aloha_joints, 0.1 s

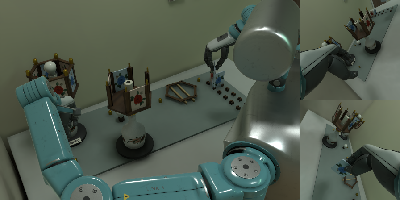R joints 115 104 -84 142 93 -66 17, 361 -328 277, 6 2 -100, 91 41 6, 0, tips 15 39 124, 23 52 126, 7 52 125. L joints 102 47 -70 81 104 -77 -25, 579 220 313, 0 0 -100, -50 87 0, 34, tips 15 -22 124, 24 -71 125, 7 -71 125. Torso joints 254. Base. Camera 2 682 927, 43 -67 -60, -86 -51 -5
[1.776, 0.814, -1.229, 1.414, 1.808, -1.346, -0.434, 0.35, 0.015, -0.022, 0.124, 0.024, -0.071, 0.125, 0.007, -0.071, 0.125, 2.003, 1.807, -1.463, 2.479, 1.622, -1.155, 0.293, 0.00, 0.015, 0.039, 0.124, 0.023, 0.052, 0.126, 0.007, 0.052, 0.125, 0.254, 0.000, 0.000, 0.000]

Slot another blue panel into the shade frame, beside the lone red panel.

[1.775, 0.814, -1.229, 1.414, 1.808, -1.345, -0.434, 0.35, 0.016, -0.022, 0.124, 0.024, -0.071, 0.125, 0.007, -0.071, 0.125, 2.025, 1.589, -1.380, 2.440, 1.623, -1.232, 0.471, 0.00, 0.016, 0.049, 0.120, 0.022, 0.047, 0.123, 0.006, 0.047, 0.123, 0.254, 0.000, 0.000, 0.000]
